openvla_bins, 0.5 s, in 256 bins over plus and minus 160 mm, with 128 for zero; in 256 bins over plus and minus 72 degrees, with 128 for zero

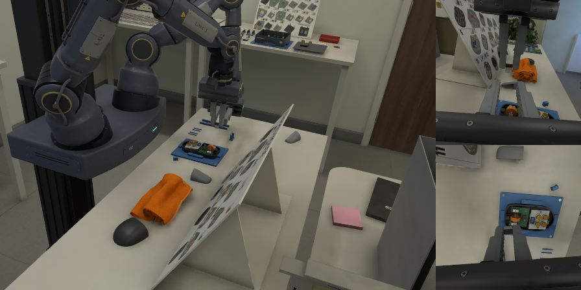R -2 -69 1104, -7 87 49, -98 -16 13, 13. L 7 -79 1167, -19 53 -82, -98 -17 12, 24. Base. Camera 1413, 7 -87 -49

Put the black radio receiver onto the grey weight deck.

123 117 127 126 152 142 0 149 122 151 141 156 138 161 128 128 128
